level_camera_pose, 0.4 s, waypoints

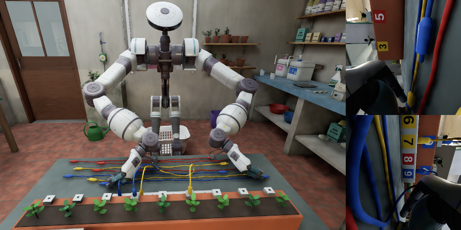R -278 583 611, -84 52 -13, 7 -14 -99, 3, tips 20 41 153, 24 75 155, 8 54 93. L 410 580 663, 85 52 -5, -3 15 99, 3, tips 21 -41 153, 24 -74 155, 9 -54 93. Base. Camera 602, 0 39 92, 100 0 0
R430646403416552487507486401003t500500500i500500500m500500500 L602645416585552495497515599003t500500500i500500500m500500500 B500500500

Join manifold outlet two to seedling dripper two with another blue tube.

R430648402416552486507486401002t502500500i499500500m500500499 L602648416585552494497515599003m500500499
